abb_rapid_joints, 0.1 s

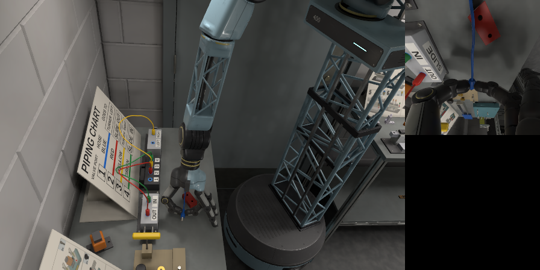R joints -8 80 3 90 108 17 107, 727 213 66, 20 35 -91, -90 44 -3, 6, tips 0 -17 158, 30 108 169, 0 13 160, -30 105 172. Torso joints 957. Camera 958 721 955, -34 -65 -68, -92 38 9
MoveAbsJ [-8.2,79.6,3.0,90.4,108.3,16.6,107.4], vmax, fine, tool0;
g_MoveTo 6.3;
Set_thumb [0.0,-17.0,157.7];
Set_index [30.3,107.8,169.4];
Set_middle [0.0,12.6,160.2];
Set_ring [-30.3,105.0,172.0];
Set_torso [956.5];

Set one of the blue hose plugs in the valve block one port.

MoveAbsJ [-15.2,75.2,-1.2,93.3,115.7,8.1,102.5], vmax, fine, tool0;
g_MoveTo 0.0;
Set_thumb [0.0,-10.0,153.7];
Set_index [30.3,99.8,174.4];
Set_middle [0.0,0.6,153.2];
Set_ring [-30.3,102.8,173.1];
Set_torso [955.6];
